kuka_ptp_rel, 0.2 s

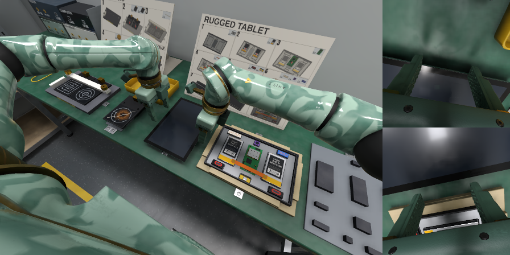R joints 96 -9 -93 74 -125 97 -37, 461 136 847, 0 9 -100, 100 1 0, 66. L joints 97 68 -94 113 116 -94 -17, 460 324 848, 0 -8 -100, 100 1 0, 66. Torso joints 238. Base. Camera 175 36 1263, 53 29 -80, 49 -87 0

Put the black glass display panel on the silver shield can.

R: PTP_REL {A1 -1.20, A2 -0.18, A3 -0.68, A4 -0.49, A5 -0.48, A6 -1.11, A7 0.32}
L: PTP_REL {A1 -1.58, A2 -0.18, A3 -0.13, A4 -0.40, A5 -1.78, A6 1.84, A7 -0.91}
